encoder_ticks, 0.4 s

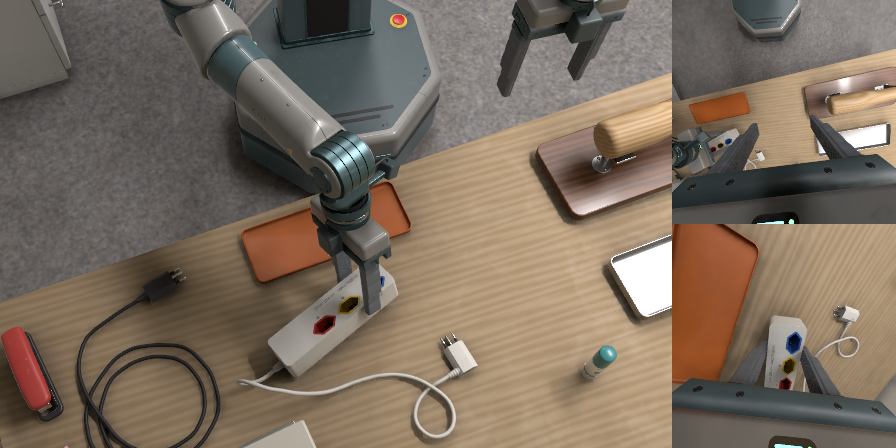R joints 84 12 -86 44 76 -70 98, 889 -138 856, 33 4 -94, 85 41 32, 60. L joints 114 21 -102 65 112 -94 48, 727 145 1107, 2 -4 -100, -9 99 -5, 95. Torso joints 643. Camera 1322 -264 2015, -43 9 -90, 20 98 0
3009,2186,1071,2544,2912,1249,3164,60,3343,2282,889,2784,3326,978,2598,95,643

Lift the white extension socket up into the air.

3028,2376,1072,2901,2942,1248,3069,50,3328,2302,896,2854,3339,1089,2816,95,643
